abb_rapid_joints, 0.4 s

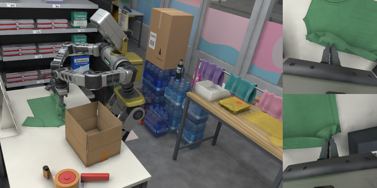R joints 80 42 -91 107 -99 85 -120, 416 -154 46, -1 1 -100, 9 -100 -1, 4. L joints 99 29 -105 100 -84 78 -106, 436 92 96, 0 0 -100, 9 -100 0, 4. Torso joints 351. Base. Camera 699 1537 956, -44 -77 -46, -89 44 12
T_ROB_R: MoveAbsJ [80.1,42.2,-91.2,107.0,-98.7,84.6,-120.0], vmax, fine, tool0;
T_ROB_R: g_MoveTo 4.2;
T_ROB_L: MoveAbsJ [98.8,29.0,-105.0,99.9,-84.0,78.2,-105.7], vmax, fine, tool0;
T_ROB_L: g_MoveTo 4.2;
Set_torso [351.4];
Set_base [0.0,0.0,0.0];

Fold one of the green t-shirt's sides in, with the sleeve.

T_ROB_R: MoveAbsJ [79.7,41.8,-91.4,106.4,-99.1,84.2,-120.1], vmax, fine, tool0;
T_ROB_R: g_MoveTo 6.4;
T_ROB_L: MoveAbsJ [97.6,28.0,-105.4,97.9,-84.7,77.5,-106.6], vmax, fine, tool0;
T_ROB_L: g_MoveTo 6.0;
